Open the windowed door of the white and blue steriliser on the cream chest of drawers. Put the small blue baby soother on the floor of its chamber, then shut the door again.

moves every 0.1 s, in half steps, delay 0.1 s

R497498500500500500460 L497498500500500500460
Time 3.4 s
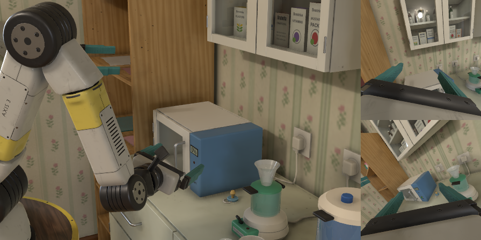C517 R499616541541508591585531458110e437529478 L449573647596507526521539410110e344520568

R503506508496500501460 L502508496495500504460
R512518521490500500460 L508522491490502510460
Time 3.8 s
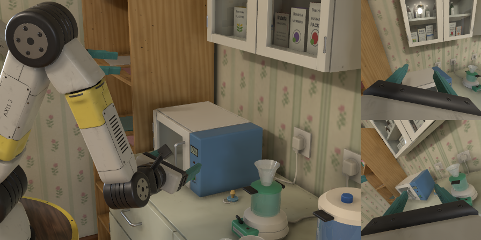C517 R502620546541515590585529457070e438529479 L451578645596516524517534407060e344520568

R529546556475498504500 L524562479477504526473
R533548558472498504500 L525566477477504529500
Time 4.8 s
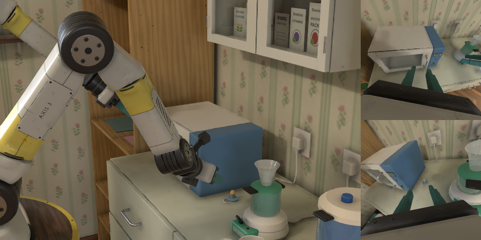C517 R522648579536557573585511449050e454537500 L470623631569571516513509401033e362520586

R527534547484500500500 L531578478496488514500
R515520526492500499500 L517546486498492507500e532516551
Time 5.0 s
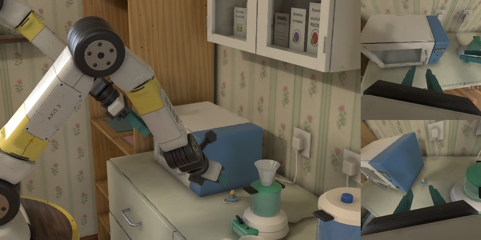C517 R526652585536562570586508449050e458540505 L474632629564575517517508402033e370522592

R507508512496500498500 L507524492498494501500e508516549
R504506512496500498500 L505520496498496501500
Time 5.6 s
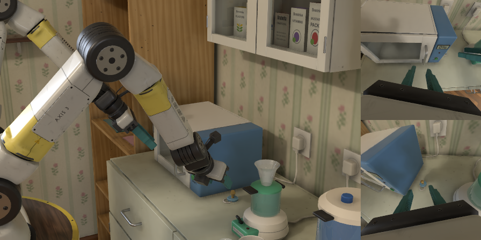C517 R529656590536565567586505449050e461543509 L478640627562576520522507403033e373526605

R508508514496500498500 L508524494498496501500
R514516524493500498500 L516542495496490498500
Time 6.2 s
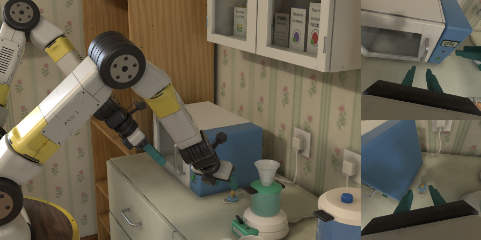C517 R534662599537569562586500449050e465549517 L485654626561576523534501406033e383539625

L502506499499498498500
hold
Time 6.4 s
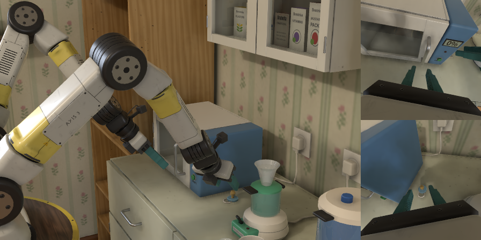C517 R535662599537569562586500449050e465549517 L485655626562575523535500406033e384541626

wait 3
R496498498 L497498500
L496498498
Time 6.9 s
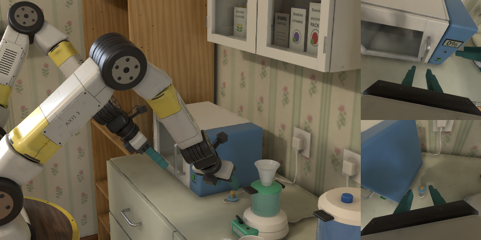C517 R535662599537569562586500449050e465549517 L485655626562575523535500406033e383541626

L496498498
hold
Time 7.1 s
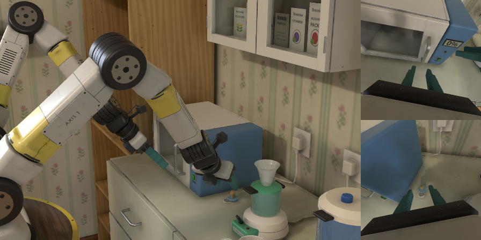C517 R535662599537569562586500449050e465549517 L485655626562575523535500406033e383541626

hold
R506516511 L515504503
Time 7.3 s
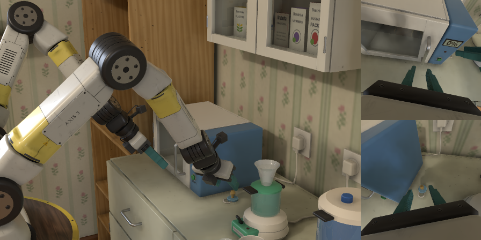C517 R535662599537569562586500449050e465549517 L485655626562575523535500406033e383541626

R513532523 L533508510
R517540528 L540510512
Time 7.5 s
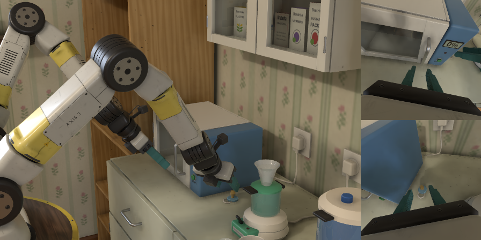C517 R536666602537569562586500449050e467552520 L489656628562575523535500406033e386543627

R515534526 L536508510
R510526523 L527504509
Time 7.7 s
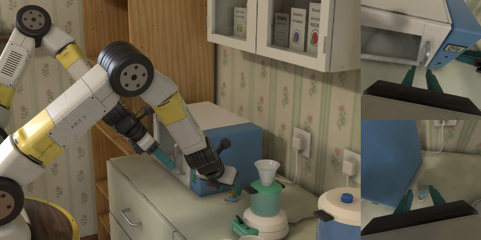C517 R538670605537569562586500449050e470556523 L493658629562576523535500406033e390545629

R508518517 L521502507
L510500503
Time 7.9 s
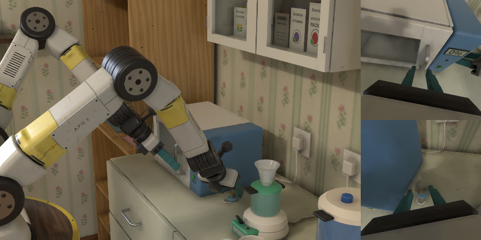C517 R539672607537569562586500449050e471559525 L496658630561576523535500406033e391546629

R500502500
hold
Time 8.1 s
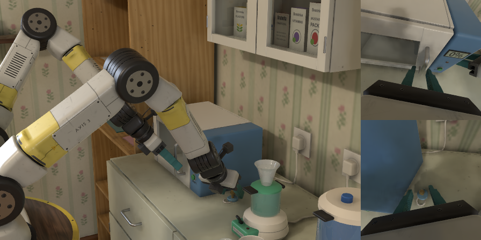C517 R540673608537569562586500449050e471559526 L496658630562576523535500406033e392546629

hold
R499498498500500500463 L499500498500500500467
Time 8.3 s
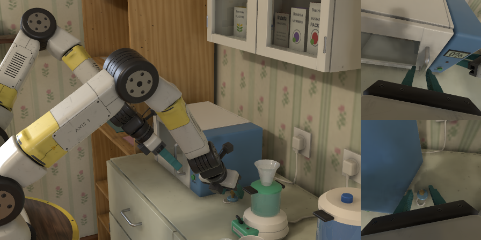C517 R540673608537569562586500449050e471559526 L496658630562575523535500406033e392546629

hold
hold
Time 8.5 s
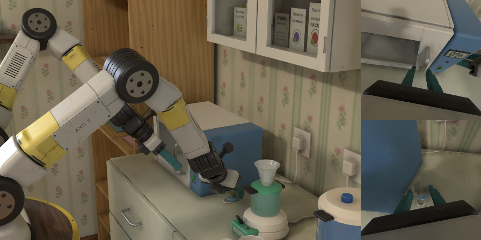C517 R540673608537569562586500449050e471559525 L496658630561576523535500406033e392546629

hold
hold
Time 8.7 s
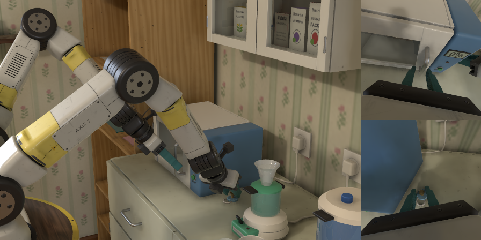C517 R540672608537569562586500449017e471559525 L496658630562576523535500406015e392546629

hold
hold
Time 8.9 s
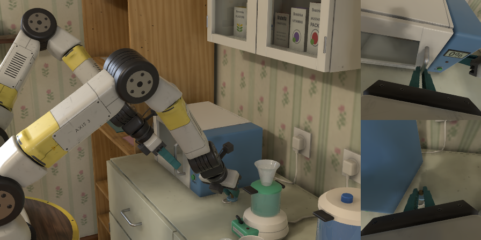C517 R540673607537569562586500449016e471559525 L496658630562576523535500406010e392546629

R496498498500500500495
R496496498 L497498500
R494484492 L490498497500504500500
R490470485 L482498494500508500500
